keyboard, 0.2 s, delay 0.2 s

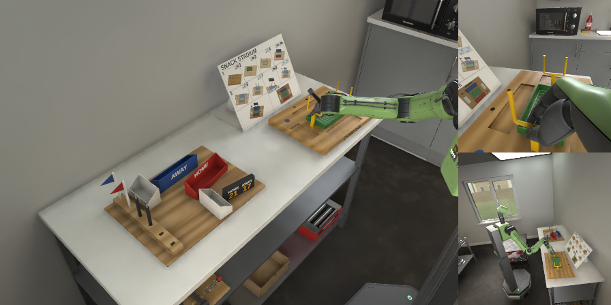R 348 957 1366, -38 83 41, 70 -3 71, 3, tips 15 37 124, 21 55 126, 4 56 125, -13 50 122. Base. Camera 1917, 0 65 76, 100 0 0

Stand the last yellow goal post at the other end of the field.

> x3
